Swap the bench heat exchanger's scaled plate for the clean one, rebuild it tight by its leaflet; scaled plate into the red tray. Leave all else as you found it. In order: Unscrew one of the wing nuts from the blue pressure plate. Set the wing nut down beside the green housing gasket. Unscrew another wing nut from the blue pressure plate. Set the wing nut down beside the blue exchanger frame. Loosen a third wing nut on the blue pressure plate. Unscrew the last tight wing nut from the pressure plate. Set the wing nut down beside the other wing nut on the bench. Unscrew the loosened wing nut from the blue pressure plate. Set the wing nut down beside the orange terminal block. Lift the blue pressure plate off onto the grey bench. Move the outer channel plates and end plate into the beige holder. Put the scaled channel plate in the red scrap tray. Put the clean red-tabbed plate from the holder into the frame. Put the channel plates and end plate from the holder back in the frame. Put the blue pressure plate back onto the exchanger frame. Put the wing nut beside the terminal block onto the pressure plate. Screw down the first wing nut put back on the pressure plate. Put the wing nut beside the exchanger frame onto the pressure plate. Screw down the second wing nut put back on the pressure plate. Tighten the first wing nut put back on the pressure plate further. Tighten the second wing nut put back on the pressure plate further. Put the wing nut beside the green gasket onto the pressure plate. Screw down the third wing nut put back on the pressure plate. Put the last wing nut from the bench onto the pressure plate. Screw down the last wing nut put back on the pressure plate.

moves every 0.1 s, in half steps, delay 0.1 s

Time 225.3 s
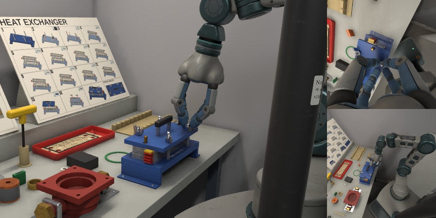C515 R521565469482598501559511420016t500482657i517500658m500517658r483500657e591482432

hold
hold
R500500500490544500500
R500502500483588500500
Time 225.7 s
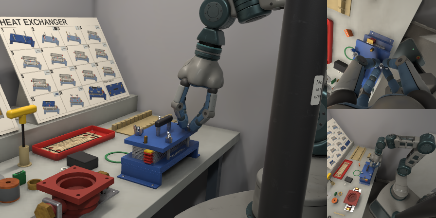C515 R521567469482598501559511420016t500482657i517500658m500517658r483500657e591482432

R500502500481608501500
R500500500481610501500
R500500500480610500500
R500500500480610500500
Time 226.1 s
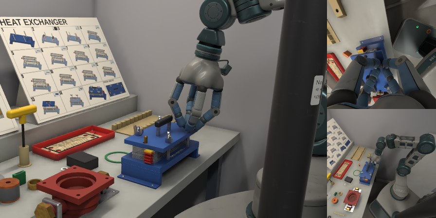C515 R521567469482598501494500400016t500482657i518500658m500517658r482500657e591482432

R500500500480610500500
R500500500481610501500
R501502502481608501500
R501500502480608500500e499496506
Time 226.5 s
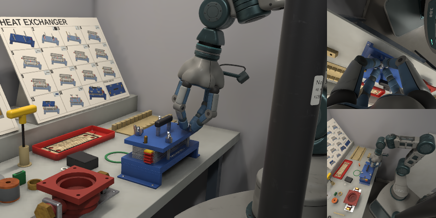C515 R521567469483598501425487436016t500482657i518500658m500517658r482500657e591482432

R500500500478610501500
R500500500481610501500i499500499
R500500500481610501500
R502500499478610501500r501500500
